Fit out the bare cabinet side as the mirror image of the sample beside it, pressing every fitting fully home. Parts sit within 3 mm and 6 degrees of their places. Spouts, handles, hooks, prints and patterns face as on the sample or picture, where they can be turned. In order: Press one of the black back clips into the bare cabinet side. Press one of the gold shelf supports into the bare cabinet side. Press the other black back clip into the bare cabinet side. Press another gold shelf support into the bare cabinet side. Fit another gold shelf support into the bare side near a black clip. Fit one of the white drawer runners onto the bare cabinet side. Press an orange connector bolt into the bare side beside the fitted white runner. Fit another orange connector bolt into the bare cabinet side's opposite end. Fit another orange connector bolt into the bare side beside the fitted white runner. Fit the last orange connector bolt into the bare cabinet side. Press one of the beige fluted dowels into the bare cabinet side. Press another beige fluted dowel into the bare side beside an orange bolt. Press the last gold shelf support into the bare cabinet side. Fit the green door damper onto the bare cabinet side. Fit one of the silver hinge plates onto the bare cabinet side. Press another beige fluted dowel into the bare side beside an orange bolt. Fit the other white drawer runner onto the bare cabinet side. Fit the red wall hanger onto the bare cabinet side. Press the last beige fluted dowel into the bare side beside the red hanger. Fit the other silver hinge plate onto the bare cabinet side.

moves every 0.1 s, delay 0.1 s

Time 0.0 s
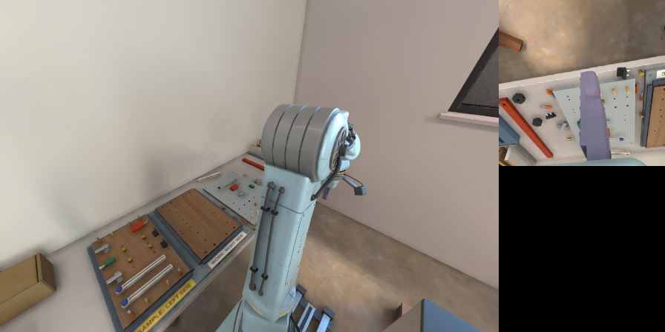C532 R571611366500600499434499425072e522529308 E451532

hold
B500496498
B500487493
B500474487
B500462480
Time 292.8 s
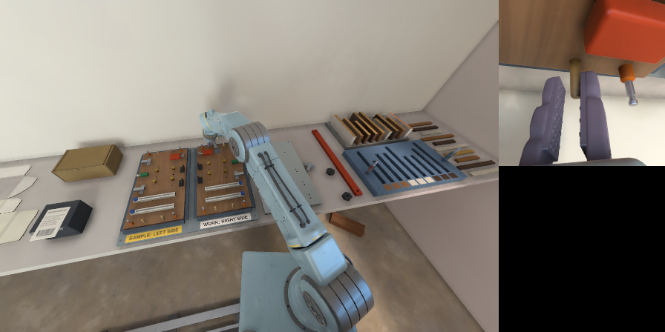C549 R450659420478594527425501434014e503584341 E502549

R498486501499500500486
R501491504
R504498505500500500500
R504504503
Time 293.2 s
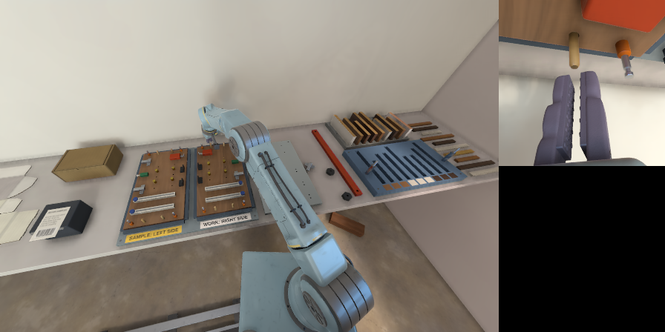C549 R450656422478594526425501434000e503584342 E502549

R502507501
R500515500499500499500
R500522499
R500529498497500498500
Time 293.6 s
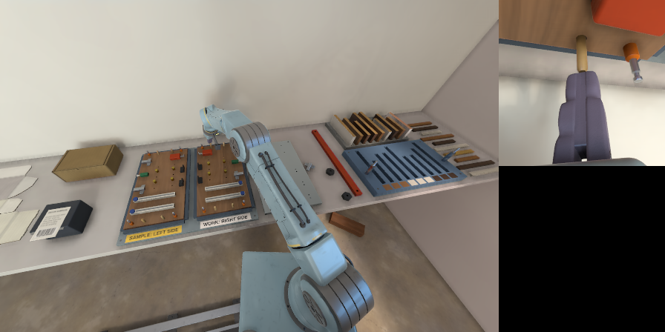C549 R450658423478594527425501434000e503585343 E502549

R501533498
R501531498497500498500
hold
hold
R500522499498500498500
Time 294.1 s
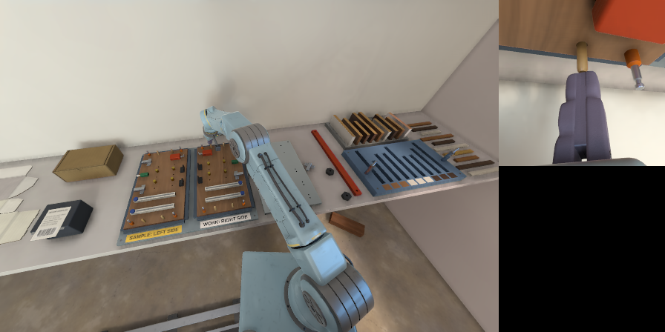C549 R450658423478594527425501434000e503586344 E502549

R501513499498500499507
R503502499499501499500
R510492498500504500522
R530487493499510500500
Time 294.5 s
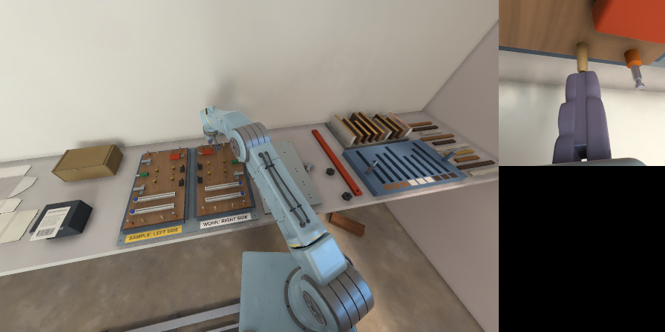C549 R452658422479594526424501435000e504582341 E502549

R550486488497515500500
R560492485496518499500
R561497484497518499500
R563498483497518499500
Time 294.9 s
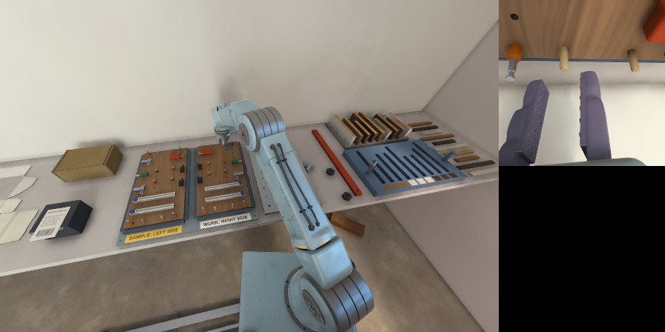C549 R473653417485595527411499454028e514565336 E502549

R564498483497518499500
R563499484498518499500
R562501484498518499500
R562501484498518499500
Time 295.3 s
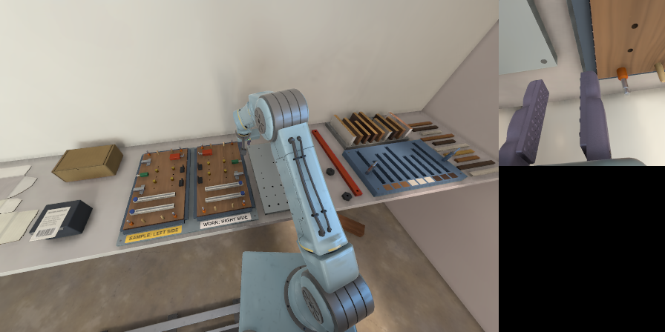C549 R500652409493596527402499480028e523554331 E502549

R562501484499518499500
R562502484500518499500
R562503484500518499500
R562503484500517499500
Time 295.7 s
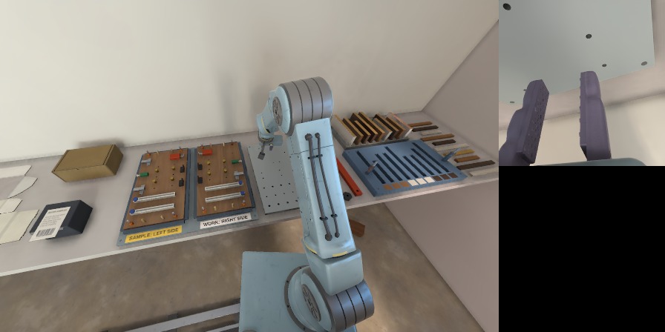C549 R528653402502596527400500507028e532547328 E502549

R562503484500518499500
R563504484500518499500
R561506484501517499500
R557507485502516499500
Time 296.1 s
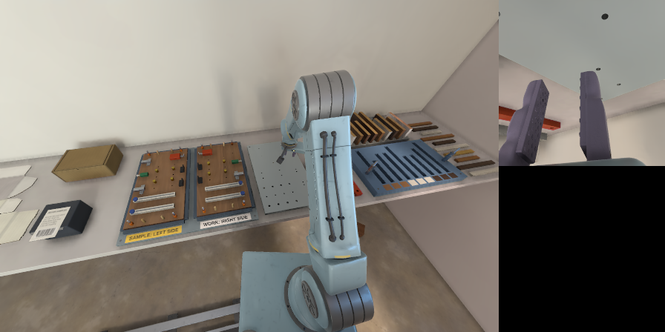C549 R558655395511596526407501537028e541545327 E502549

R548508487501514499500
R534508491501510499500
R521507495501505500500
R510504498500502500500
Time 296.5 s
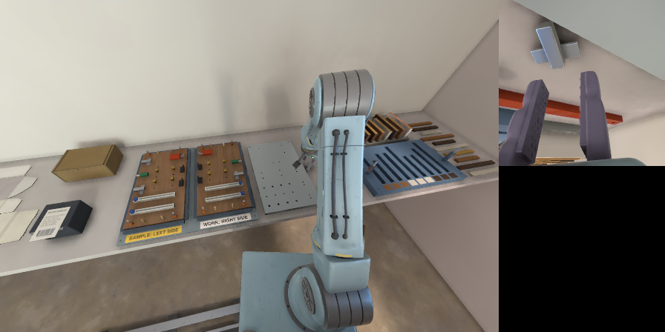C549 R573658391516595526413501550028e548546328 E502549

R503501499
hold
hold
R503507502500500500492
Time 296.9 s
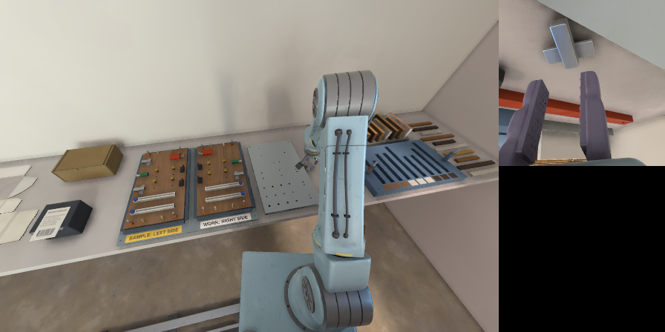C549 R575658390516595526414501551028e548546328 E502549

R506514505
R506518505
R504518503
R503515501
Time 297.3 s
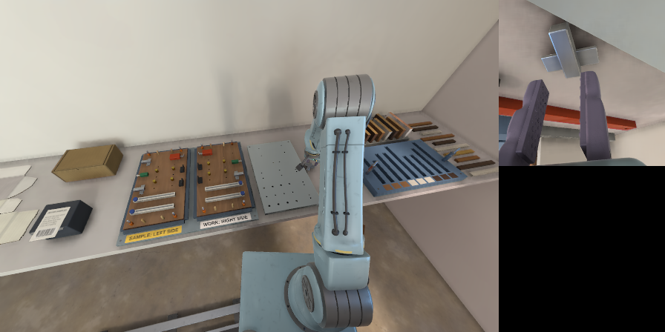C549 R577664392516595526414501551028e550550333 E502549

R502510501
R501504500
hold
hold
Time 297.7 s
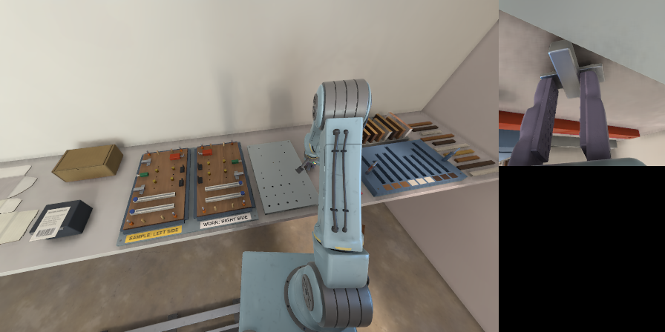C549 R577668392516595526414501551020e551552334 E502549

R500500500500500500480
hold
hold
hold
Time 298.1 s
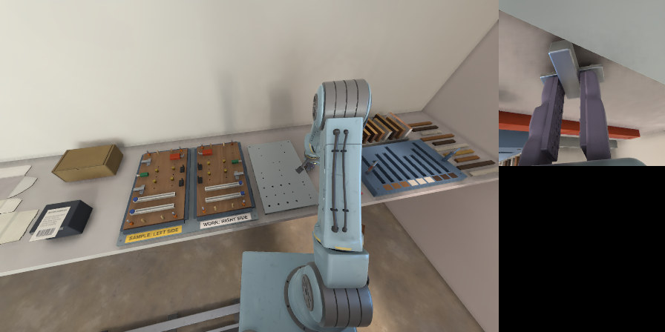C549 R577668392516595526414501551013e551552334 E502549

hold
hold
hold
hold
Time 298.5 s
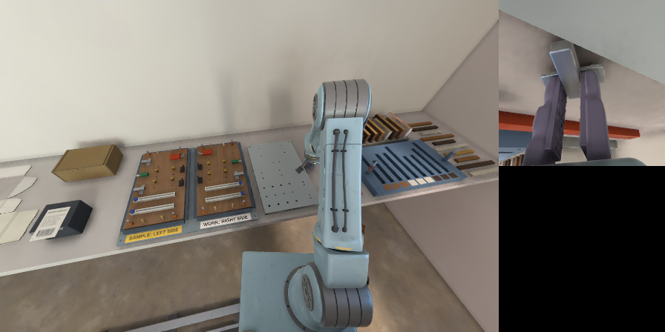C549 R577668392516595526414501551012e551552334 E502549

R500492500
R499484500500499500500
R492480501498493498500
R483480503496485497500
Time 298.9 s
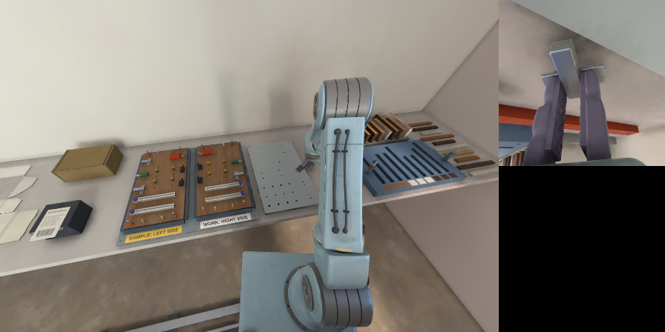C549 R577663392516595526413501549012e550549332 E502549

R470482506494476496500
R461485508492471495500
R453490510491469495500
R452493510492469495500
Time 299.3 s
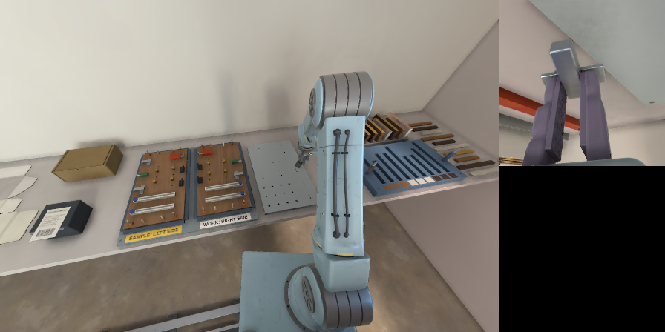C549 R560656395513597520401512507012e544546329 E502549

R452496510493469496500e483505502
R451497510493469497500
R451498510493469497500
R452498510494468498500
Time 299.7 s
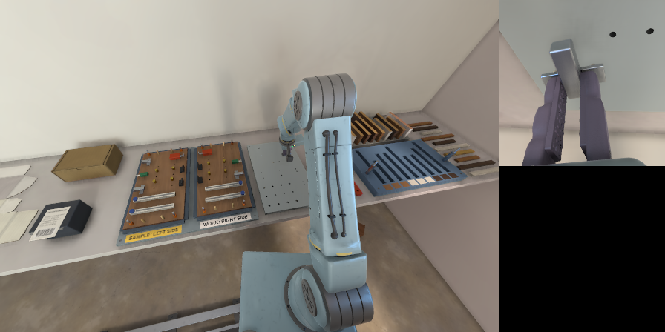C549 R542654399510598516407515466012e538549330 E502549

R451499510494468498500
R452500509494469498500
R451500510494469499500
R451501510494468500500
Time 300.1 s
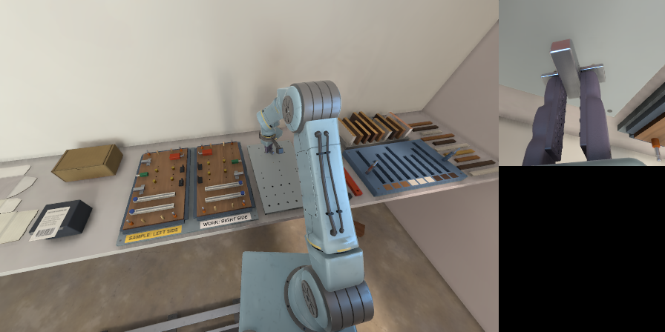C549 R520654403507599510435512425012e533555335 E502549

R452502510495469500500
R451502510496469500500
R450503510496468501500
R452505510496468501500
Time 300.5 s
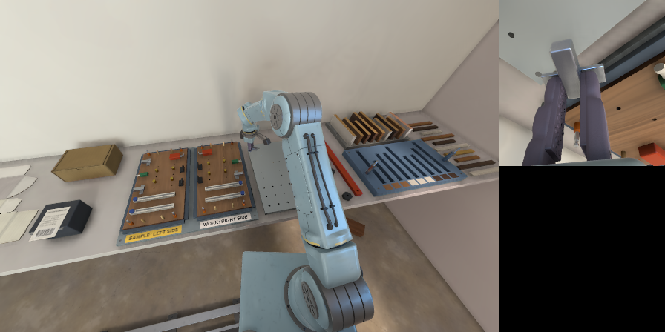C549 R499654408503600505477505403012e527565341 E502549

R457507509496471501500
R465507507497475502500
R479506504498485502500
R491504502
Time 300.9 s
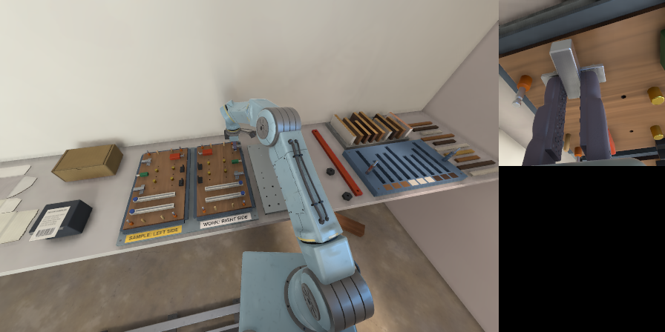C549 R482657411500600500517500402012e521576346 E502549

R498502500500499500500
R500501500
hold
hold
